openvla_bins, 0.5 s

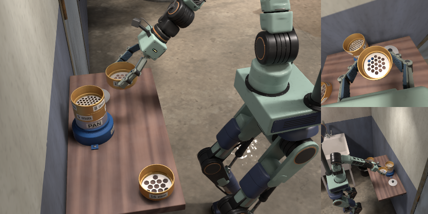R -133 -112 1216, -70 62 35, -21 -65 73, 103. Camera 1748, 0 -75 -67

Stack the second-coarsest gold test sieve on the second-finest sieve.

114 119 97 128 129 128 172
